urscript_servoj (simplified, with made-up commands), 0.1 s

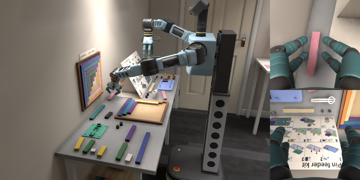R joints 112 26 -88 101 111 -97 -13, 409 -43 305, 0 0 -100, 0 100 0, 112, tips 19 -66 131, 19 66 131, -19 66 131, -19 -66 131. L joints 79 30 -102 64 113 -36 27, 642 93 54, 33 -53 -78, -94 -20 -26, 28, tips 18 22 131, 19 -22 131, -19 -23 131, -19 22 131. Torso joints 695. Base. Camera 93 1489 675, 24 -89 -38, -97 -26 -1
right: servoj([1.9497, 0.4493, -1.5417, 1.7590, 1.9426, -1.6936, -0.2333])
right: rq_move(0)
right: set_thumb([0.019, -0.066, 0.131])
right: set_index([0.019, 0.066, 0.131])
right: set_middle([-0.019, 0.066, 0.131])
right: set_ring([-0.019, -0.066, 0.131])
left: servoj([1.3861, 0.5267, -1.7843, 1.1167, 1.9807, -0.6347, 0.4649])
left: rq_move(191)
left: set_thumb([0.018, 0.022, 0.131])
left: set_index([0.019, -0.022, 0.131])
left: set_middle([-0.019, -0.023, 0.131])
left: set_ring([-0.019, 0.022, 0.131])
set_torso([0.695])
set_base([0.000, 0.000, 0.0000])

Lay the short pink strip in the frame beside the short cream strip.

left: servoj([1.3740, 0.4979, -1.7704, 1.0689, 1.9919, -0.6464, 0.4417])
